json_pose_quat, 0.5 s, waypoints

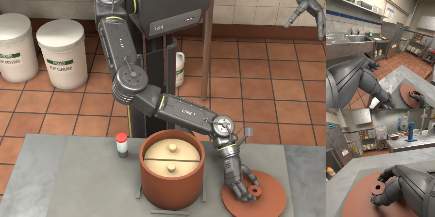R 717 -50 48, 58 49 -66, 65 -76 0, 40, tips 13 13 105, 20 66 105, 5 65 105, -8 34 55, -18 33 50. L 486 229 366, 45 -65 -61, -81 -59 3, 81, tips 13 10 103, 18 -89 104, 3 -89 105, -11 -90 102, -24 -88 86. Base. Camera 1298 -608 1140, -64 31 -70, 44 90 -1
{"right": {"position": [0.717, -0.050, 0.048], "rotation": [0.141, -0.855, -0.314, -0.389], "gripper": 0.040, "thumb": [0.013, 0.013, 0.105], "index": [0.020, 0.066, 0.105], "middle": [0.005, 0.065, 0.105], "ring": [-0.008, 0.034, 0.055], "little": [-0.018, 0.033, 0.050]}, "left": {"position": [0.486, 0.229, 0.366], "rotation": [0.215, 0.803, -0.401, 0.386], "gripper": 0.081, "thumb": [0.013, 0.010, 0.103], "index": [0.018, -0.089, 0.104], "middle": [0.003, -0.089, 0.105], "ring": [-0.011, -0.090, 0.102], "little": [-0.024, -0.088, 0.086]}, "base": [0.000, 0.000, 0.000]}

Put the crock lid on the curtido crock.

{"right": {"position": [0.717, -0.050, 0.045], "rotation": [0.141, -0.854, -0.314, -0.389], "gripper": 0.017, "thumb": [0.014, 0.034, 0.101], "index": [0.019, 0.053, 0.104], "middle": [0.005, 0.053, 0.103], "ring": [-0.008, 0.034, 0.052], "little": [-0.018, 0.033, 0.048]}, "left": {"rotation": [0.214, 0.802, -0.401, 0.386]}}
